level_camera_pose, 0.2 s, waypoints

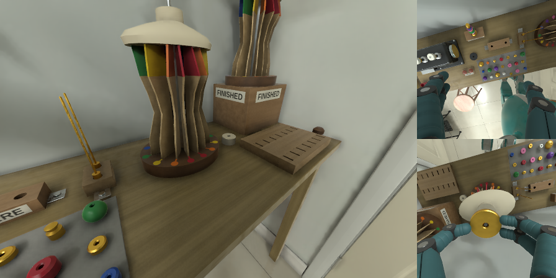R -71 -143 322, 1 100 0, -90 1 -44, 44, tips 0 -33 130, 12 28 131, -12 28 131. L -382 -155 31, 0 100 1, 95 0 33, 126, tips 0 75 145, 12 -74 147, -12 -74 147. Base. Head -19 27. Camera 971, 0 45 89, 100 0 0
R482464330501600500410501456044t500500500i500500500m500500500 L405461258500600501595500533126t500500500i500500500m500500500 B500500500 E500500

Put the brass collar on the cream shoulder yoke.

R482466330501600500410501456029t500512495i500490496m500491497 E500499
